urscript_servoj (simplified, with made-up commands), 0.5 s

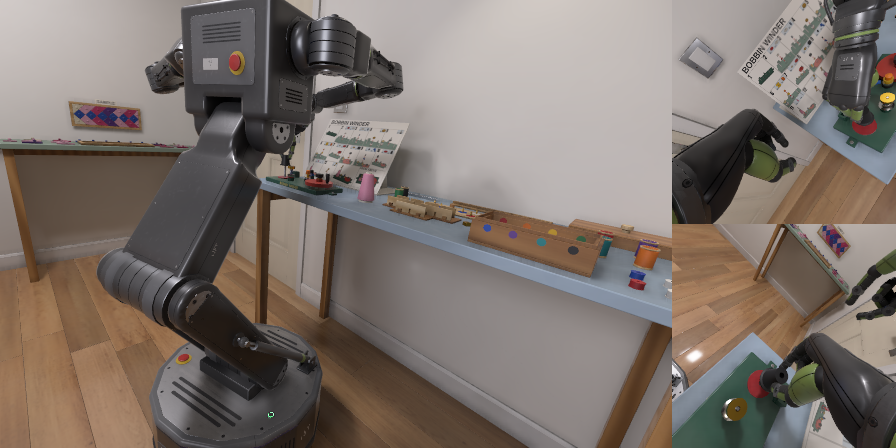R joints 89 6 -104 94 85 -39 6, 379 160 903, -1 0 -100, 9 100 0, 11, tips 16 28 125, 16 63 126, 6 45 62, -10 43 56, -22 42 51. L joints 52 75 -40 113 90 -68 -6, 445 303 1014, 1 0 -100, -77 64 -1, 9, tips 15 -30 125, 15 -64 126, 6 -43 74, -10 -40 66, -22 -39 59. Torso joints 422. Base. Camera -595 -603 1005, 85 45 -28, 49 -87 9
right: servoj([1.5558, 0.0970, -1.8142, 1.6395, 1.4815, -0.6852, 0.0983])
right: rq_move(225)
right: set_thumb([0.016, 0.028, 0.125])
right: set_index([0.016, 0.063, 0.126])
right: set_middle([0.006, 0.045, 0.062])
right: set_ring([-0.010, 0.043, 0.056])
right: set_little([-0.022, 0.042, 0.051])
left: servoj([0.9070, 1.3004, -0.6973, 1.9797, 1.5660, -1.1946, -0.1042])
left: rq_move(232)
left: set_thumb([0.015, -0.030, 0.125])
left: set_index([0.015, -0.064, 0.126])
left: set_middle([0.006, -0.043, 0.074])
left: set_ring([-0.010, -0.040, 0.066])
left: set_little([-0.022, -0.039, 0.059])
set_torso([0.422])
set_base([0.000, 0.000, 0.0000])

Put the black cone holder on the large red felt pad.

right: servoj([1.5313, 0.0936, -1.8277, 1.6282, 1.4582, -0.6705, 0.0973])
right: rq_move(255)
right: set_thumb([0.018, 0.042, 0.121])
right: set_index([0.018, 0.050, 0.122])
right: set_ring([-0.011, 0.044, 0.055])
right: set_little([-0.021, 0.041, 0.052])
left: set_index([0.016, -0.064, 0.125])
left: set_little([-0.021, -0.039, 0.060])
set_base([0.000, 0.000, -0.0001])
